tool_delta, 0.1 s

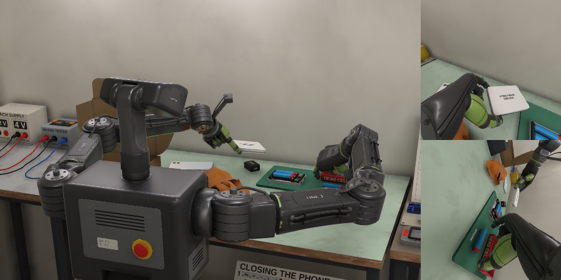R 339 760 1813, 25 82 52, -90 0 43, 56, tips 15 -2 124, 15 95 125, 6 43 74, -10 40 66, -22 39 59. L 50 707 1977, 61 77 19, 30 0 -95, 46, tips 14 -5 124, 15 -88 125, 6 -45 63, -10 -43 56, -22 -42 51. Base. Camera 1607, -1 33 94, 100 3 0

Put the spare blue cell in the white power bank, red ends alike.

R505500508500500500492t500505501i500496501m500501499r500500500l500500500 L500500500500500500485t502472497i502525498m500500500r500500500l500500500 B500500500
